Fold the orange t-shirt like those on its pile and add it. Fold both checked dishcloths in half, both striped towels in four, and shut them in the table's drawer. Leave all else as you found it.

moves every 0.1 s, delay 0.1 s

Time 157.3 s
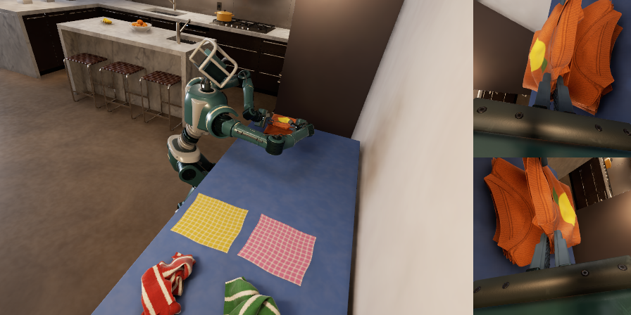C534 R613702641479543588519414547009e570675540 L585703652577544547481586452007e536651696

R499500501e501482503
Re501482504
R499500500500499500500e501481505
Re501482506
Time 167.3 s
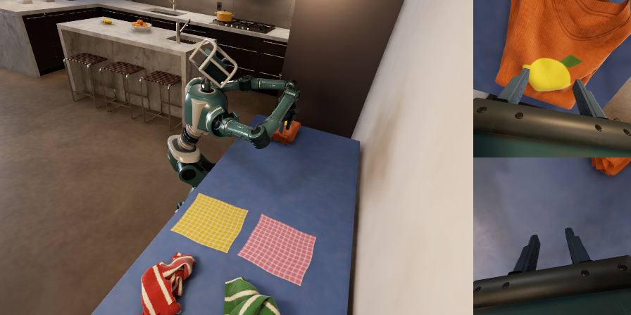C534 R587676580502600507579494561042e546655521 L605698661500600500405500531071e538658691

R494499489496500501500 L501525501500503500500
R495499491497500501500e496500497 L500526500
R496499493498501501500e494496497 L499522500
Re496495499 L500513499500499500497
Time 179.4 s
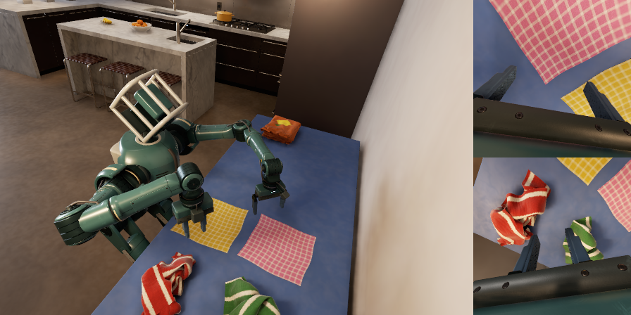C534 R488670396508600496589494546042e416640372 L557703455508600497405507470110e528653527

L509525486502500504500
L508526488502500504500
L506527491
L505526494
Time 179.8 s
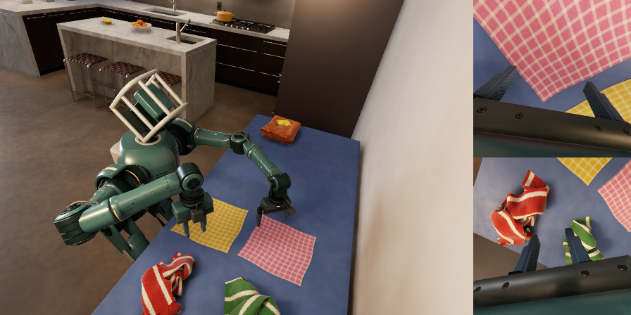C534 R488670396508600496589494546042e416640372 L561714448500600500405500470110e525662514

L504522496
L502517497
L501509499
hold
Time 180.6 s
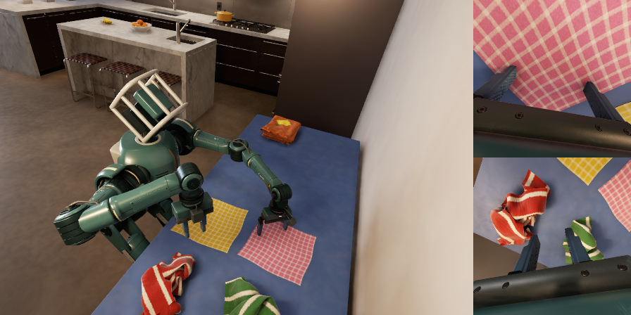C534 R488670396508600496589494546042e416640372 L563724447500600500405500470110e524668511

L507502516
L508502519
L508502520
L509502523
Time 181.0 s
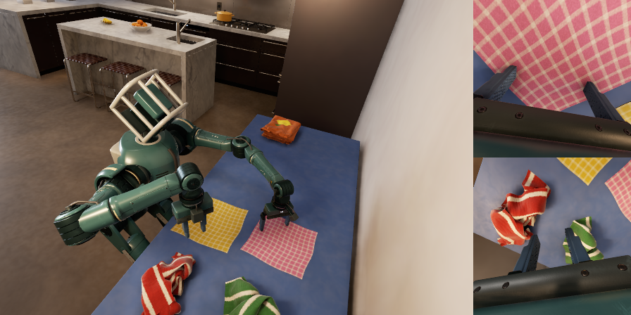C534 R488670396508600496589494546042e416640372 L566724454500600500405500470110e527667517

L510502525
L510502528501499500500
L510502530e505495525
L511502533
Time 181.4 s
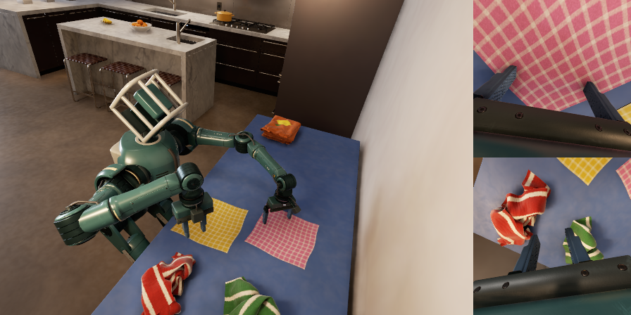C534 R488670396508600496589494546042e416640372 L571724464500600500405500469110e530667526

L511502534500499500500
L511502535
L511502537
L512502538501499500500
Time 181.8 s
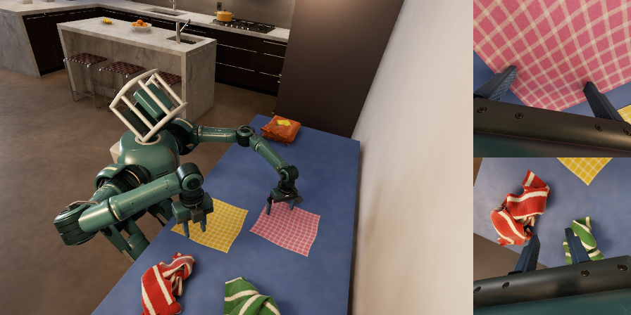C534 R488670396508600496589494546042e416640372 L576724479500600499405500468110e532665539

L512502539
L510502539500499500500
L509502539500499500500
L506502536501498500500
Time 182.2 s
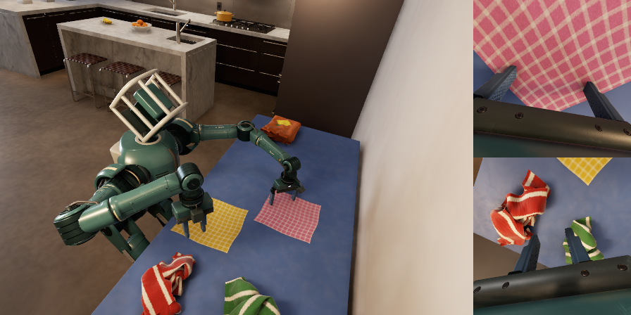C534 R488670396508600497589494546042e416640372 L581724495500600499406500467110e533665551

L501502534
L495502532
L490502530500499500500
L484502530
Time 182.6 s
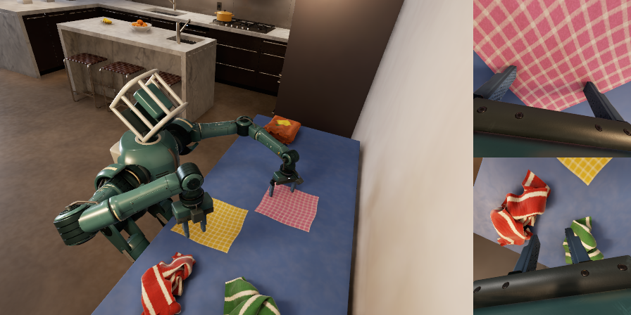C534 R488670396508600496589494546042e416640372 L581724508500600500406500465110e531665563

L479502531501499500500
L474502529501499501500e485496534
L472502524500499501500
L470502519500499500500
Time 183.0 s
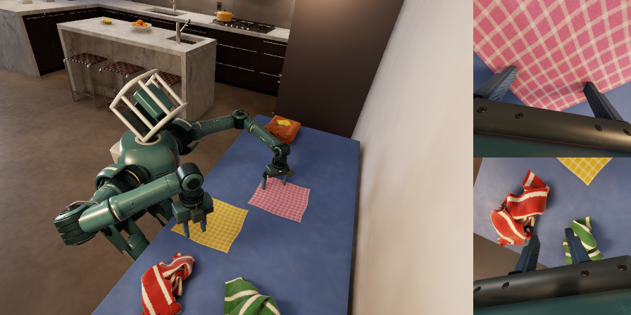C534 R488670396508600497589494546042e416640372 L573724521500600500407500464110e527664578

L467502516
L465502514501499501500
L465502513
L465502512
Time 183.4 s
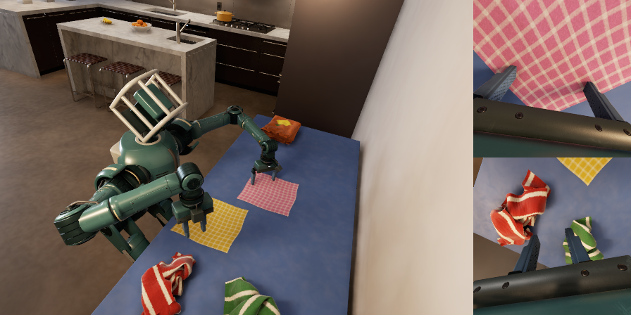C534 R488670396508600496589494546042e416640372 L559724528500600500407500462110e520664590

L465502512500499500500
L465502513
L466502513
L468502512
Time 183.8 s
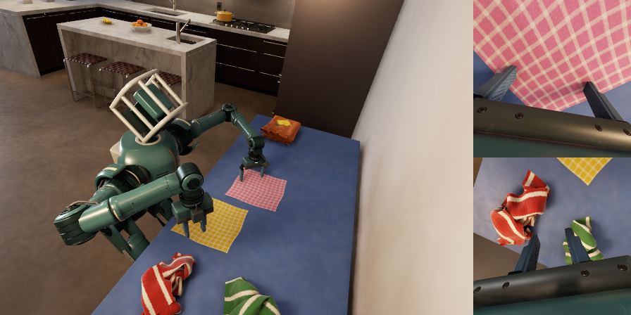C534 R488670396508600496589494546042e416640372 L545724534501600499408500461110e512667600

L470501511
L472501510
L475501509
L477501509
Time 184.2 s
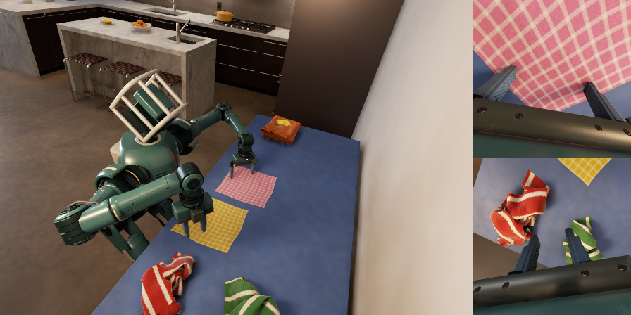C534 R488670396508600496589494546042e416640372 L533724538500600500408500461110e505669608

L479501508
L481501507
L483501506
L486501505
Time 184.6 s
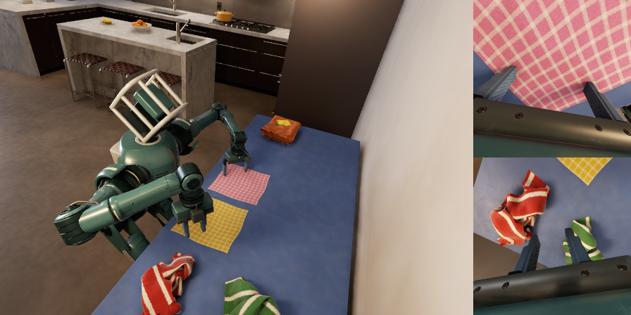C534 R488670396508600496589494546042e416640372 L524725542500600500408500461110e499672612

L489501504
L493501503
hold
hold
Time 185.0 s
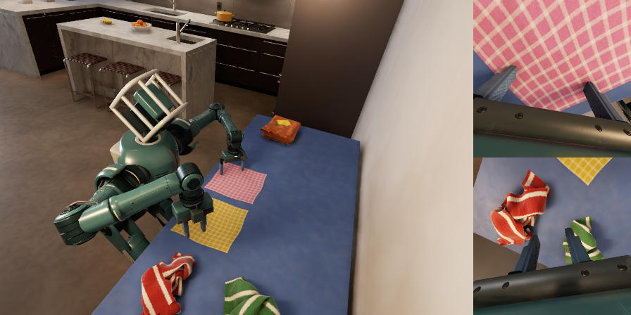C534 R488670396508600496589494546042e416640372 L521725543500600500408500461110e495673614

L499501500
L499500500
R500501501501502499500e496498500 L499494500
R500503503501505497500 L499487500500500500496
R499505504501509495500 L500480500500502500500
R500507505501511494500 L500475500500504500487
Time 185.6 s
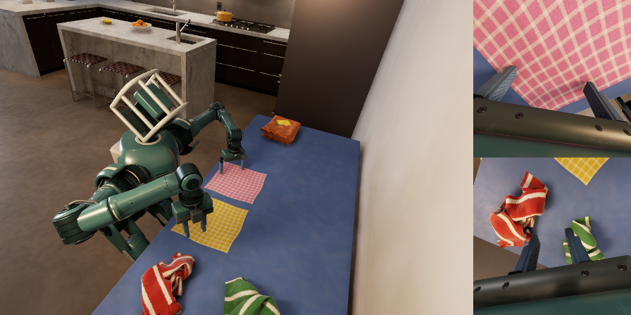C534 R488671397510599497590492543042e415640372 L520722543500600500408500461107e495672614

R500508506502512493500 L501471498500507500500
R499509507502514492500 L501469497500510500484
R499509507502515492500 L501469496500512500500e507487494
R500509508502515492500 L501469494500513501484
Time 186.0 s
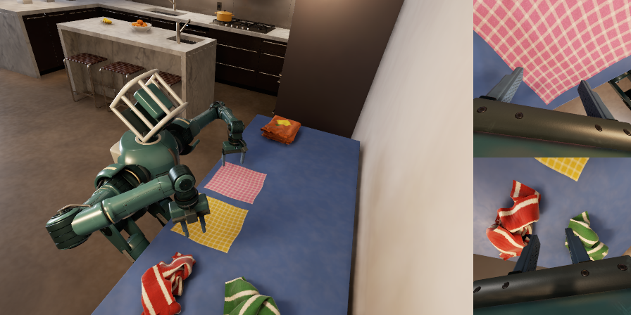C534 R488674399520598496595481525042e411643371 L521709543500600500404500471085e497670613

R500509507502515491500 L502469492500512501500
R499509507502515491500 L503470490500512500484
R499509507502514492500e491503499 L503470488500512500500
R499509506502514492500 L503471487500512500484
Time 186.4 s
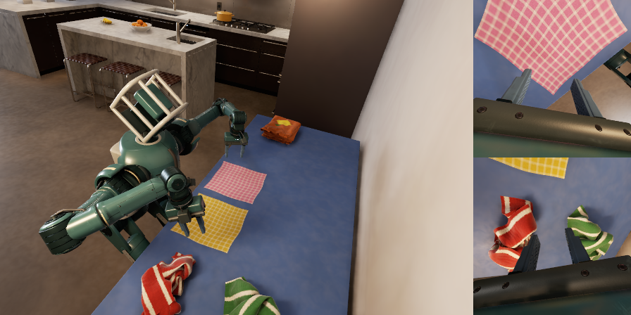C534 R488678403532594492595468502042e407646370 L521695539500600500400500490060e502663609

R499509506502515492500 L504472486500512500500
R499509506502515492500 L504473484500512500487
R499508506502513493500 L503477485500511500500
R499507505501511494500 L503480486500509500495
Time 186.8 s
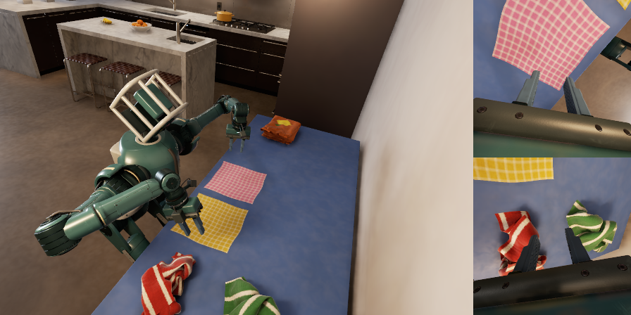C534 R487683405541590486588457481042e404648369 L522683533500600500400500509036e508655602

R500505504501509495500 L503484488500507500500
R500504503501507496500 L502489491500505500500
L501495495500503500500
hold
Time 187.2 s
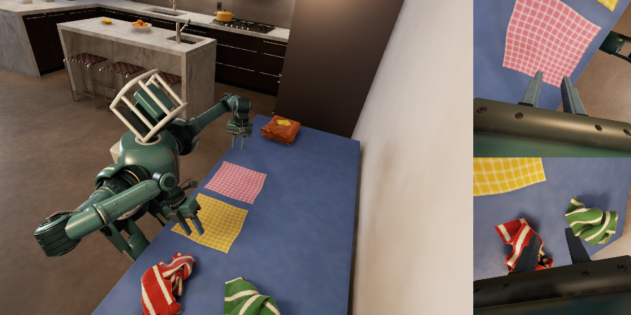C534 R487685407546587481580450468042e404648369 L523675528500600500402500521031e511650596

hold
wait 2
L500500501
hold
hold
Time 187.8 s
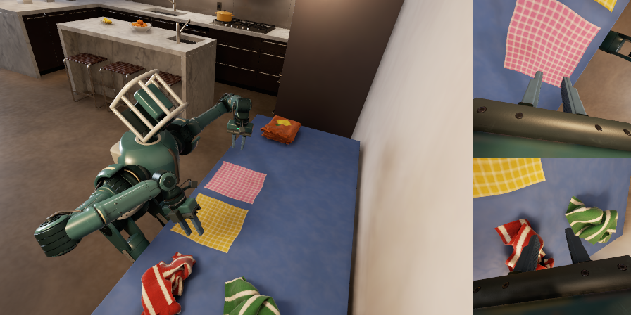C534 R487685407547586481580450467042e404648369 L523675528500600500402500521031e511650596

hold
B498500500
B492500500
B483499500
B473498500
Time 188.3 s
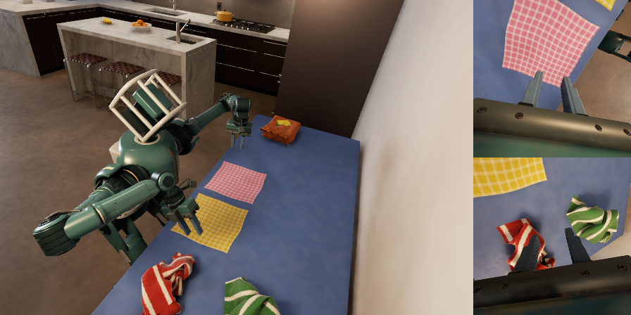C534 R485685408546587481580450467042e403648370 L522675528500600500402500521031e510650596

B465497500
B457496500
B450495501
B445495501
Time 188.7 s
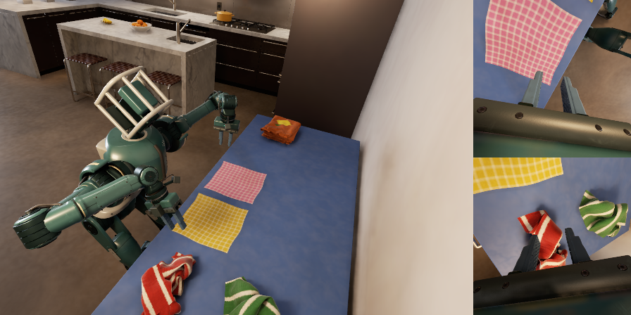C534 R469685413546587481580450467042e389648374 L505675533500600500402500521031e496650601

B440495500
B436495500
B434494500
B433494500
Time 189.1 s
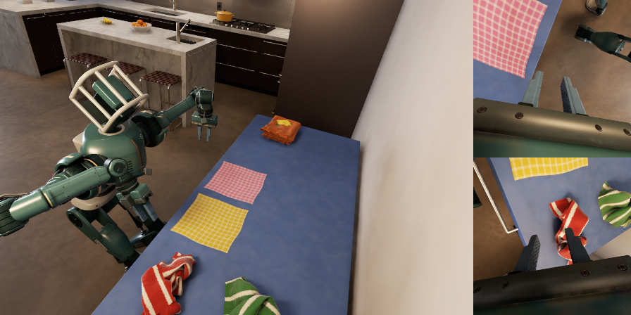C534 R443685421547586481580450468042e364648382 L479675542500600500402500521031e471650608

B433494500
B433495501
B436495501
B440495500
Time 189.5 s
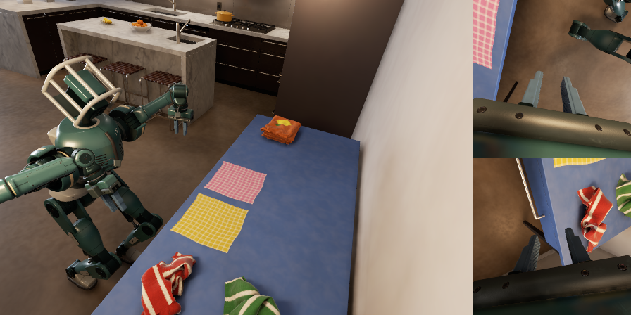C534 R415685430547586481580450468042e335648391 L450675551500600500402500521031e442650617

B445495500
B450496500
B457496500
B465497500
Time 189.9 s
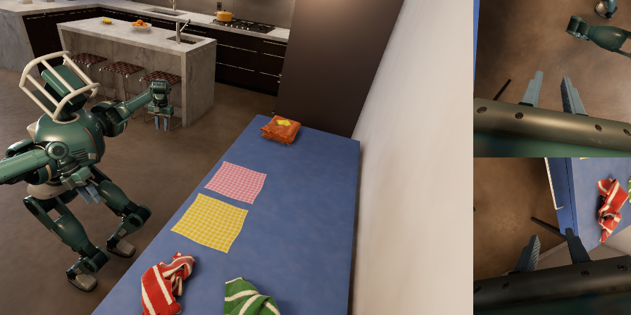C534 R392685437547586481580450468042e311648398 L427675558500600500402500521031e418650625

B473498500
B481499500
B490499500
hold
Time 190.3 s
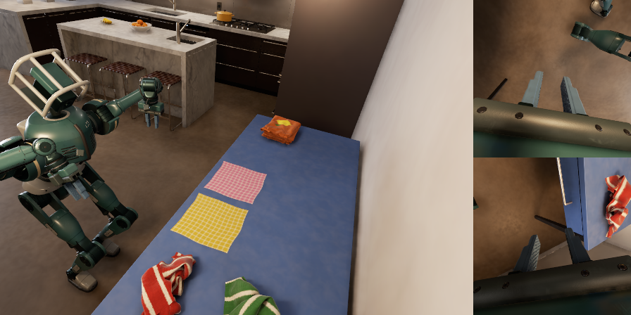C534 R381685441547586481580450468042e299648402 L417675561500600500402500521031e405650629

hold
hold
hold
hold
hold
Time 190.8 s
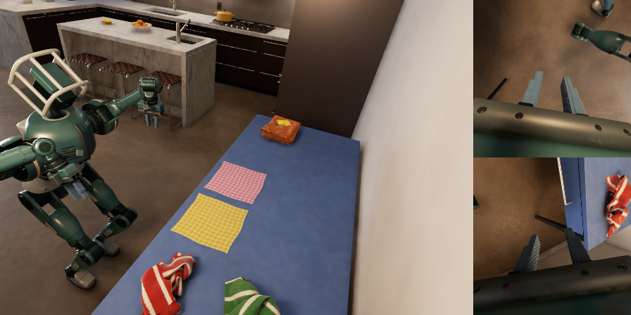C534 R381685440547586481580450468042e299648402 L417675561500600500402500521031e405650629

R506508502499500498500
R514517504498500495500
R522525506498500493500
R527531507497501491500
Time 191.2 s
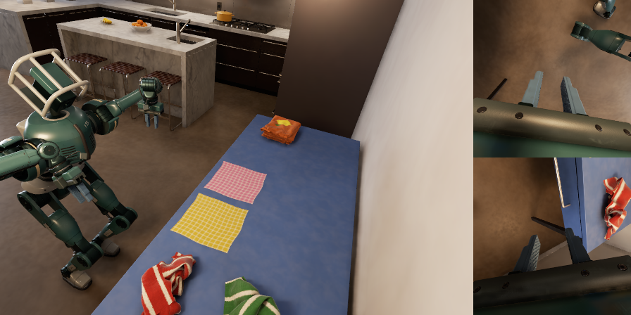C534 R386690441551584479578445469042e301648402 L417675561500600500402500521031e405650629

R530536508496501490500
R531538508496500489503e537499504
R532539507497500489500
R532538507497500490500
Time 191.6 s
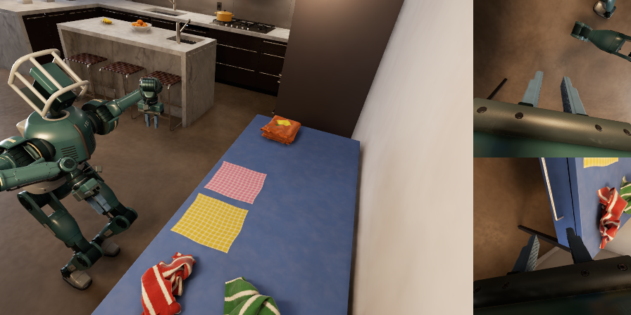C534 R399706444562574474568433472045e315647403 L417675561500600500402500521031e405650629

R533539507497500491500e546522506
R532539506497500492500e543530507
R530537504497500492500e537531508
R528533503497500493500
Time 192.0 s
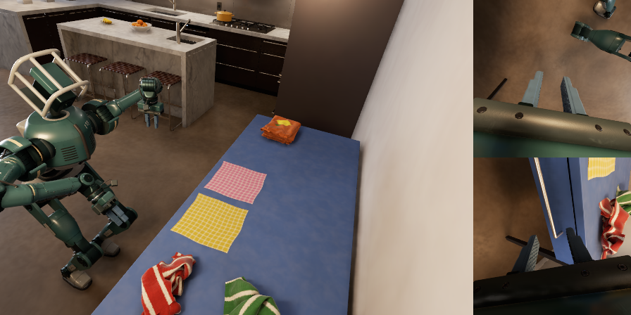C534 R413723447571564471559423476045e334656405 L417675561500600500402500521031e405650629

R523527502498500494500
R517520502499500496500
R509510501499500498500
hold
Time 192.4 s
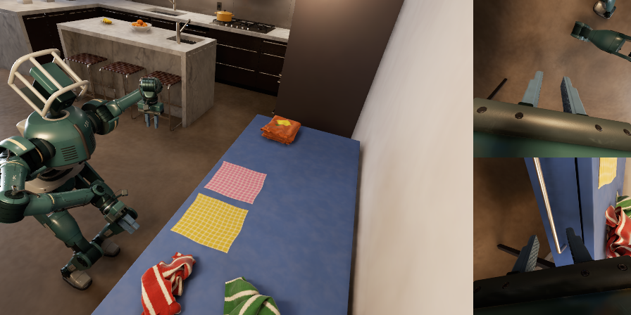C534 R422734448575558469554419478045e345666408 L417675561500600500402500521031e405650629

hold
hold
R505503500500500501497
R511506501501500502500
R516509502502500503500
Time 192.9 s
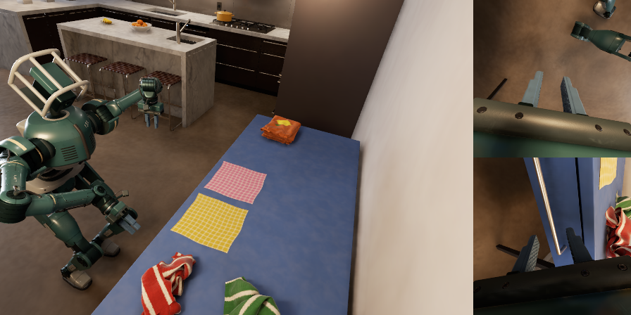C534 R424734447575558469554418478045e347666408 L417675561500600500402500521031e405650629

R519512502502500505495
R520514501502500505500
R520514499502500505500e512501509
R519515497501500504500e513502511
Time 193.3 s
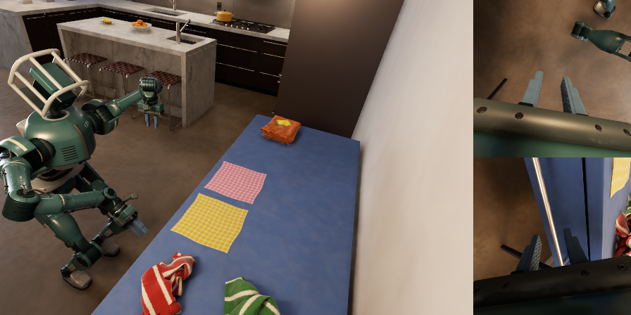C534 R432739448572563471558423476037e352668412 L417675561500600500402500521031e405650629

R518515496501500502500
R517516495
R516515494500500501500
R512513495
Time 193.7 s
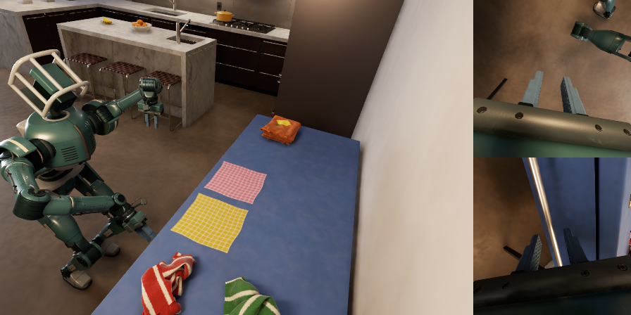C534 R440746446569567472561425474037e357670415 L417675561500600500402500521031e405650629

R509510496
R504505497
R501501499
hold
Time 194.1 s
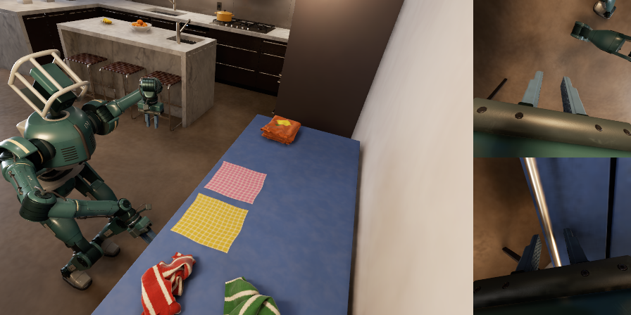C534 R444751444568567472562426474037e359673417 L417675561500600500402500521031e405650629

hold
R500500500500500499490
hold
hold
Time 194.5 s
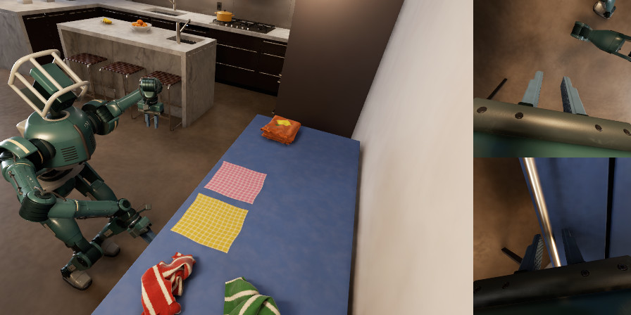C534 R444751444569567472562425475027e359673417 L417675561500600500402500521031e405650629

hold
R500500500500500501490
hold
R500500500500500500500
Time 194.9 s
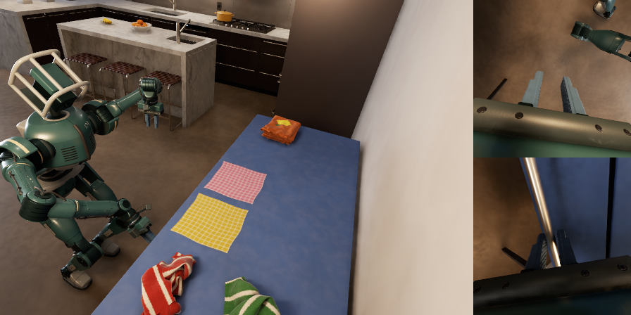C534 R444751444568567472562426474017e359673417 L417675561500600500402500521031e405650629

hold
R500500500500500500492
hold
hold
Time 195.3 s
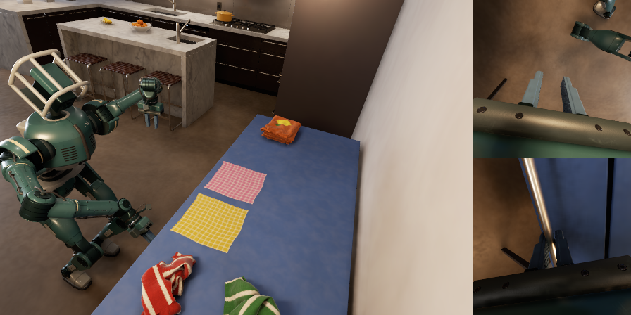C534 R444750444569567472562426474012e359673417 L417675561500600500402500521031e405650629

hold
R500501500500500500494
R500501500500500500494
R500501500500500500494
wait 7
R494501502500500501500
R488501504501500502500
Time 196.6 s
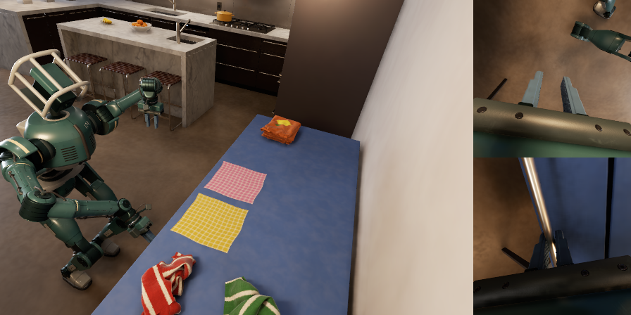C534 R444750444569567472562426474012e359673417 L417675561500600500402500521031e405650629

R481501508501500503500
R476501510501500504500
R471501511502500505500e495494496
R468501513502500506500e495492496
